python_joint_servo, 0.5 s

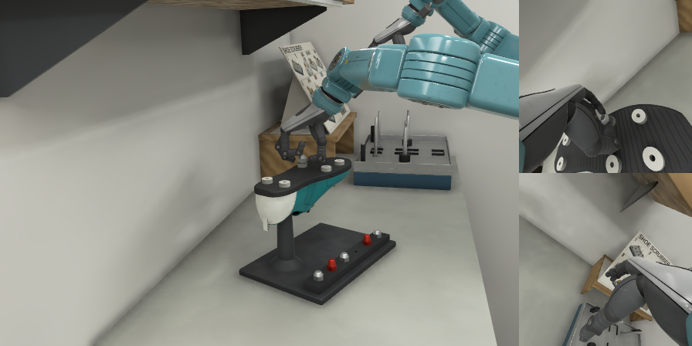R joints 118 41 -72 99 78 -98 55, 532 -195 354, 0 0 -100, 100 0 0, 96, tips 15 -12 123, 21 106 124, 4 106 125. L joints 121 40 -108 96 72 -69 69, 604 213 195, -1 -1 -100, -99 -16 1, 15, tips 17 -26 106, 17 -68 108, 6 -43 72. Torso joints 273. Base. Camera 197 1125 470, 47 -84 -28, -88 -48 -5
right.servo_j([2.063, 0.723, -1.248, 1.729, 1.360, -1.718, 0.953])
right.gripper.move(0.096)
right.move_thumb(0.015, -0.012, 0.123)
right.move_index(0.021, 0.106, 0.124)
right.move_middle(0.004, 0.106, 0.125)
left.servo_j([2.108, 0.706, -1.881, 1.675, 1.261, -1.210, 1.209])
left.gripper.move(0.015)
left.move_thumb(0.017, -0.026, 0.106)
left.move_index(0.017, -0.068, 0.108)
left.move_middle(0.006, -0.043, 0.072)
torso.move(0.273)
base.move(0.000, 0.000, 0.000)

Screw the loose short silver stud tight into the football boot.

right.servo_j([2.061, 0.723, -1.249, 1.729, 1.359, -1.717, 0.954])
left.servo_j([2.067, 0.369, -1.892, 1.336, 1.356, -1.766, 2.031])
left.gripper.move(0.009)
left.move_thumb(0.017, -0.028, 0.106)
left.move_index(0.018, -0.063, 0.107)
left.move_middle(0.006, -0.043, 0.074)
